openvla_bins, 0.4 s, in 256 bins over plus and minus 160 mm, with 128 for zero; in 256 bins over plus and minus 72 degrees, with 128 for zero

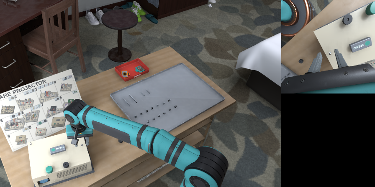R -275 232 1247, -6 70 71, -98 9 -17, 40. Camera 1216, 6 -70 -72

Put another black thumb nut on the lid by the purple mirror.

168 96 185 131 94 92 93
